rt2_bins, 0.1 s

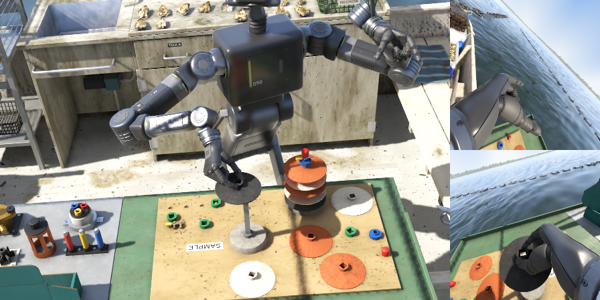R 492 -283 277, 55 49 -67, 67 -74 0, 14, tips 15 26 124, 15 64 125, 7 45 62, -10 43 56, -22 42 51. L 469 252 544, 85 -48 -23, -48 -87 5, 72, tips 15 12 123, 15 -105 124, 6 -44 74, -10 -40 66, -21 -39 60. Base. Camera 1807 -693 1538, -74 22 -64, 34 94 -8

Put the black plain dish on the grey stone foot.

0 128 132 127 127 128 131 255 128 128 128 128 128 128 128 128 128 128 128 128 128 128 128 128 128 128 128 128 128 64 128 128 128 128 128 128 128 128 128 128 128 128 128 128 128 128 128 128
